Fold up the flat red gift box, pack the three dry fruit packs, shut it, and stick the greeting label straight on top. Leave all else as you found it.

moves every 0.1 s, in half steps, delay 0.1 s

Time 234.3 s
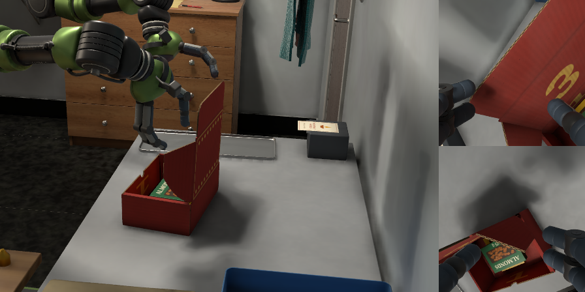C522 R478608535530594519435535432057t500462645i512536647m488536647e375568555 L490600589573559466432563463066t500542645i512459646m488459646e391568663

R508494501500506523500 L497498465531526479500
R508494501500506523500 L497498467531526477500
R508492501499506521500 L497498467531526477500
R508492501499506521500 L497500467531526477500
R508492501499506521500 L499500466531526477500
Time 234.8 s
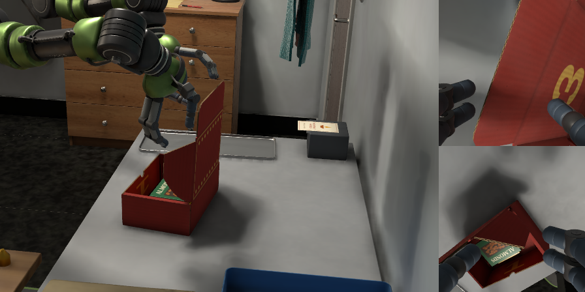C522 R480607535514597519427523435057t500462645i512536647m488536647e383567552 L490600581576555465439579493066t500542645i512459646m488459646e394567659

R508494501501506522500 L500502468531524479500
R506496502500506519500 L512508470526520481500
R504496501500504513500 L526514473517514487500
R499498502499502508500 L534518482510508491500
L534516488502504494500
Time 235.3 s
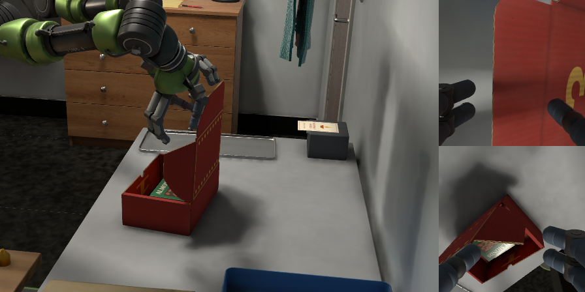C522 R481607535500598518422512438057t500462645i512536647m488536647e389565550 L492602574577551463453586520066t500542645i512459646m488459646e398565653

L521512495
L511504500
hold
hold
hold
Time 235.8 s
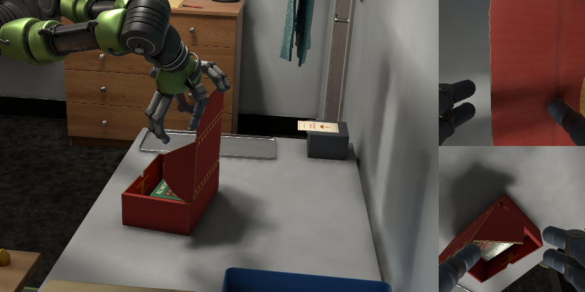C522 R481607535499598518422510439057t500462645i512536647m488536647e390565550 L497604572578550462455587522066t500542645i512459646m488459646e401564650

R499498502 L495510502499500497500
L492522504498500493500
L487536506495498485500
L485542507489498477500
L481540510483500469500
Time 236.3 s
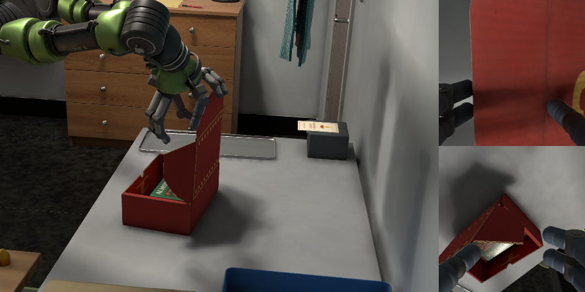C522 R482607535499598518422510439057t500462645i512536647m488536647e390565550 L496608572581545462460589520066t500542645i512459646m488459646e399565652

L479538512481500464500
L479532512480500459500
L478538514480500459500
L480546514480500459500t500501501i500506501
L480554516480500459500i500509501m500507501
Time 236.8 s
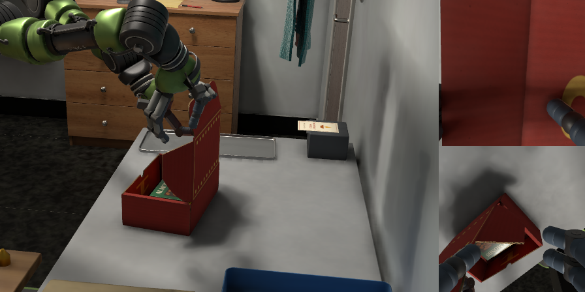C522 R481606535499598518422510439057t500462645i512536647m488536647e390565550 L493613573589518458484598508071t500541645i512452646m488453646e391567659

L475562517483500469500i500513501m500511501
L469560515488502479500i500515501m500513501
L466552513496502499500i500513500m500511500
L463548515505500515500i500511500m500509500
L466542512510500520500
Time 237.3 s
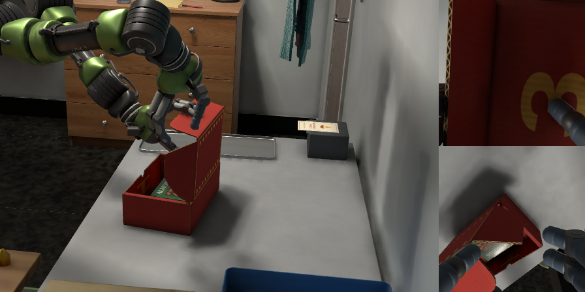C522 R482607535499598518422510439057t500462645i512536647m488536647e391565549 L487624575590496457503600498068t500543646i512457647m488458647e390568659

L473536510510500520500i500510500m500508500
L485524505
L495514502504500508500i500508499m500508500
Li500506499
Lm500509499
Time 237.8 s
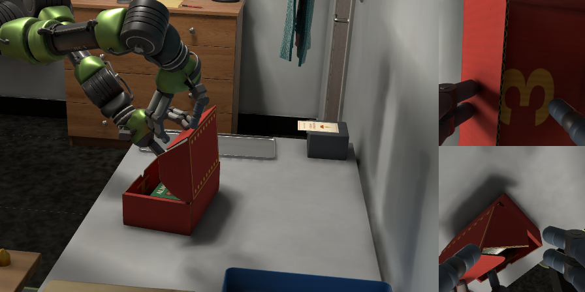C522 R481606535499598518422510439057t500462645i512536647m488536647e390565550 L483630576590507457493600503065t500543646i512462647m488458647e388568661

hold
Li500503499
L499496504t500496500m500504500
L501478504502498505500t500488500i500501500m500501500
R501500503502500501500 L499454504504498508500i500500501m500499500
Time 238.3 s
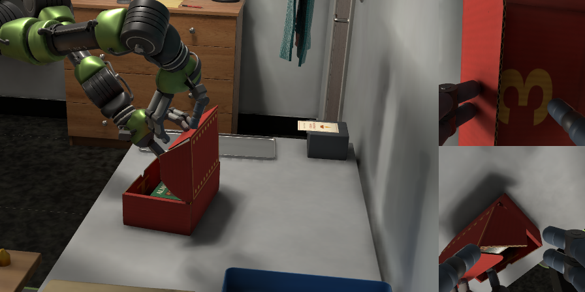C522 R481606535499598518422510439057t500462645i512536647m488536647e390565550 L483630576590508457493600503062t500541646i512463646m488460647e388568661

R511504506504500508500 L491424507506498513500t500499499i500502500m500502499
R521510512507500515500 L481406517507500517500t500500499i500506500m500505500
R524516515508498520500 L479414531500500523500t500497499i500510499m500509499
R521520514507498517500 L482440547491502526500t500494499i500509499m500508500
R513520511 L490472560479500529500t500493499i500508499m500508499
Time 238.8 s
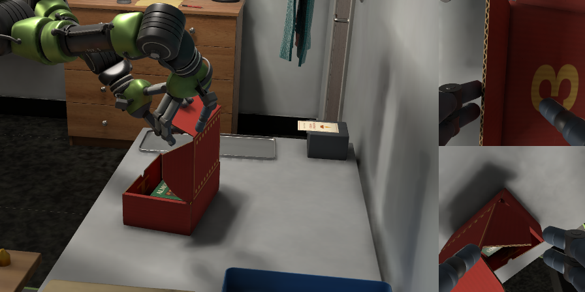C522 R485609536490597522421506438057t500462645i512536647m488536647e396563548 L480615580588520458480598506048t500533645i512468646m488465646e383568668

R506518508 L495490568470500530500t500498501i500502501m500504501
R500518506 L498500571466500530500t500498500i500501500m500502500
R498518506 L500502572466500530500t500488497i500509498m500510498
R498518506 L501504570466500530500t500478492i500517495m500517495
R500518506 L503506571466500530500t500503501i500498501m500502500
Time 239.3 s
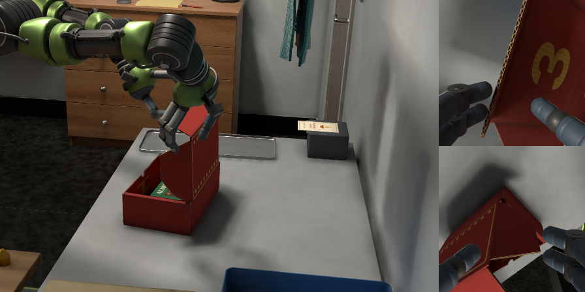C522 R486613538487596523421504438057t500462645i512536647m488536647e399561547 L479613593583530452460591488037t500526644i512474646m488471646e374568676

R501522504 L510512575472500526500m500496502
R499526504 L520516581476500521500m500491503
R499532504 L537526589485500514500m500496502
R499536504 L548534593m500499500
R499534504 L549534585
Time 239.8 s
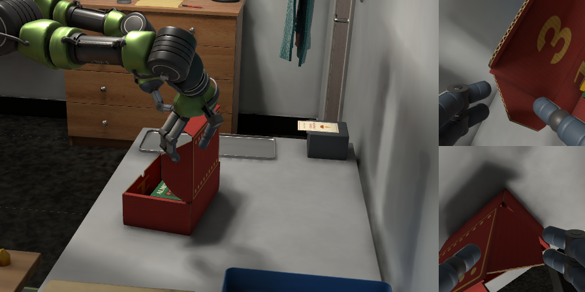C522 R486619539487596523421504438057t500462645i512536647m488536647e399561547 L483617611576534445444577470039t500529645i512473647m488472647e370568674

R499528504 L540528567500498500500
R499516502 L523516542
hold
hold
hold
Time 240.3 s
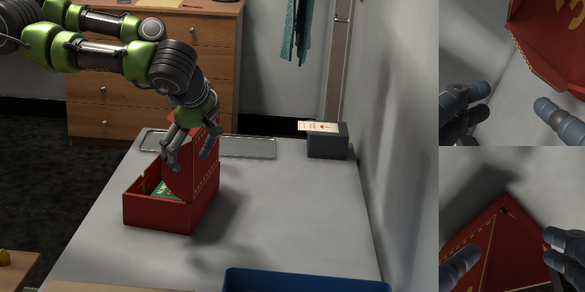C522 R487624539487596523421504438057t500462645i512536647m488536647e400561547 L490622623577534445444577469039t500529645i512472647m488473647e374568671

L498500499
R497498501 L501500498
R491500507503500497500 L511502493
R487500514505498491500 L522502485
R481502525508498488500 L533504473
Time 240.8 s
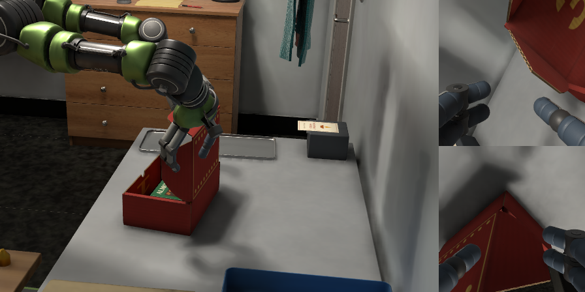C522 R486624539488596524421505438057t500462645i512536647m488536647e399561547 L491622622577534446444577469039t500529645i512472647m488473647e375568671

R479502535510496484500 L532506464
R484502541508498488500 L517506457
R492500546505498491500 L497504454
R498500548504498495500 L484502454
R498502548505498493500 L478502459
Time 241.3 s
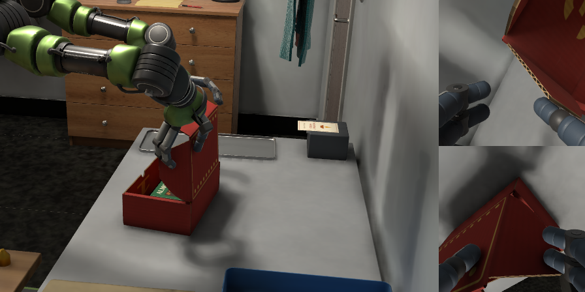C522 R483624547496596529424516438057t500462645i512536647m488537647e392564551 L496624613577534446444577470039t500529645i512472647m488473647e382568670

R485506542507496487500 L473508467
R468512536511494481500 L467516480
R448522526516488474500 L459528496
R438534521519482469500 L453538507
R435544517523478466500m500497499 L452550511
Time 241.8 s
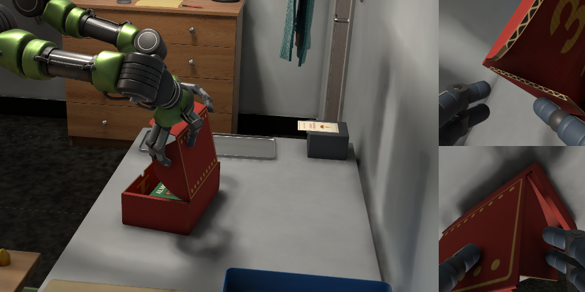C522 R478627555506593536430529435058t500462645i512536647m488538647e384566554 L489627608577534446444577470039t500528645i512472647m488473647e379568671

R437550516520474467500 L456556510
R449548512516476472500 L465552509
R463540510512480479500m500497500 L476542507t500502501
R479524505t500502501m500496500 L488524504
R490510503504494495500
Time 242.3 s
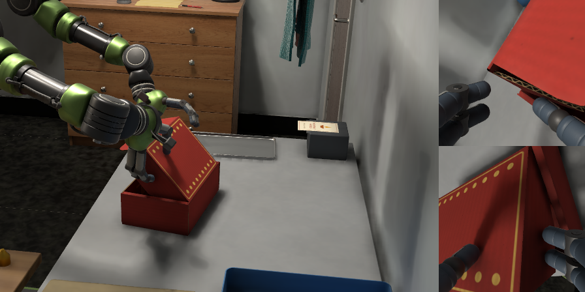C522 R468636558518585550450551431058t500461645i512536647m488538646e377568555 L482638610577534446444577469038t500528645i512472647m488473647e375568672

hold
R497500501500498500500 Lt500502500
Rm500496500
R496500501t500502499 L497498501
R491502497t500503499m500496500 L500494513502500505500
R482504492500502500500 L500488523509502512500
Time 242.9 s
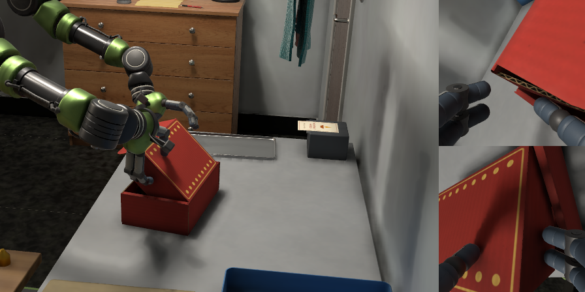C522 R467637558518584551451553430058t500462646i512536647m488537647e377568555 L481639610577534446444577469039t500529646i512472647m488473647e375568672

R477504488m500496500 L491472531516500516500
R477504486501502498500 L478456533522494521500
R485500488498502499500 L459442526527488520500t500499500
R491498490t500504500m500501500 L447432518529482519500
R496496492497502501500m500503500 L440428507530480517500
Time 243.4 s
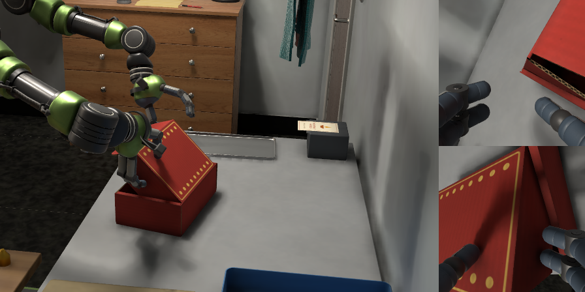C522 R464637555519584551451553431056t500462645i512536647m488533647e375568555 L477631616573552454435572478040t500530646i512472647m488473647e371568674

L442430497531482515500
R501498498500502500500 L450446472532494511500
R500498500 L460464446533506507500
L469478419532518505500
Rt500501500 L474488406532524505500
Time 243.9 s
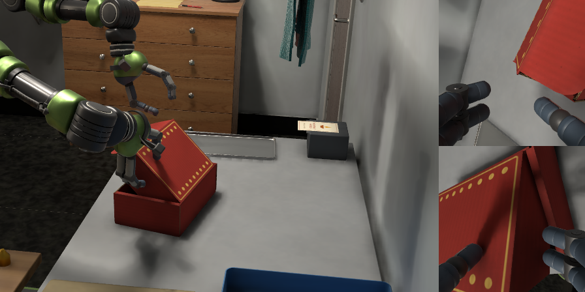C522 R464637555520584550450553431055t500464646i512536647m488536647e375568556 L466620612569567473429570492040t500529646i512472647m488473647e368567679

L475498396530526504500
Rt500500499 L474508393529526502500
L476518398525524500500
Rt500499500 L482526411520522498500
L493528440513514500500
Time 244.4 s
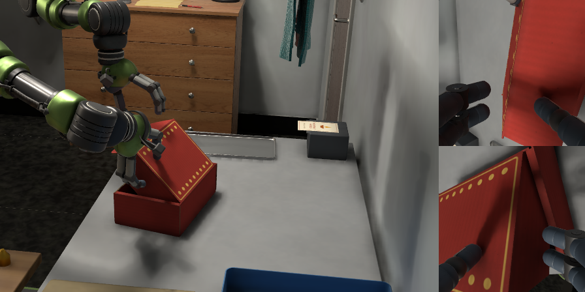C522 R464637554520584550450553432056t500463645i512536647m488536647e375568556 L461621589564573477429568520040t500529646i512472647m488473647e383568668

L500526468506508500500
L503516491
hold
L500502500
hold
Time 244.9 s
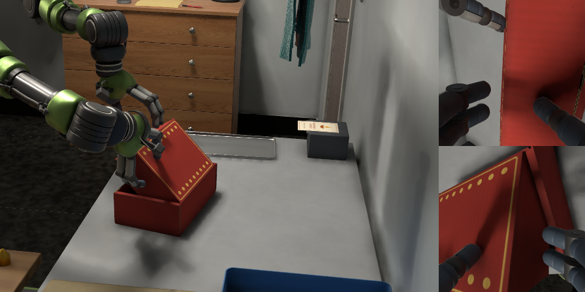C522 R464637554520584550450553432056t500463645i512536647m488536647e374568556 L461625583563574477431567526039t500528645i512472647m488473647e388568661

hold
Lt500501500
R498496499499500502500
R499488496498506506500
R504476489494512511500 Lt500501500
R510464484488516515500
